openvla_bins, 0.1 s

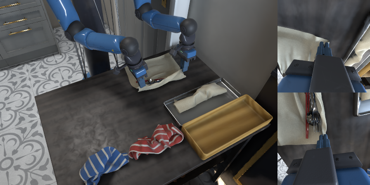R 15 -40 1003, 23 63 74, 44 61 -66, 2. L 229 -123 1083, 5 72 69, 45 60 -66, 5. Base. Camera 790, -1 -65 -76

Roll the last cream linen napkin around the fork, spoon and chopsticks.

127 126 129 128 128 128 10 127 126 129 129 128 128 16 128 128 128
